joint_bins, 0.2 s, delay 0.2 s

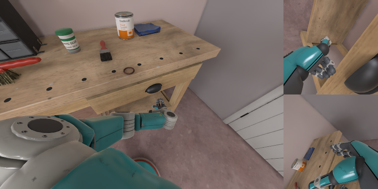R joints 34 68 12 128 -90 53 -65, 333 -160 1202, 30 95 7, 91 -26 -31, 63, tips 10 -8 81, 14 69 82, 3 70 83, -8 70 80, -19 69 68. L joints 38 8 -64 61 -30 -78 -71, 420 130 805, 75 64 17, -18 -4 98, 0, tips 35 -58 48, 13 -21 65, 4 -25 70, -7 -27 72, -17 -32 70. Torso joints 363. Camera 104 38 1247, 53 33 -78, 53 -85 0

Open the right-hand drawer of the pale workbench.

128 128 128 128 128 128 128 255 128 128 128 128 128 128 128 128 128 128 128 128 128 128 128 128 127 128 126 127 129 129 0 128 128 128 128 128 128 128 128 128 128 128 128 128 128 128 128
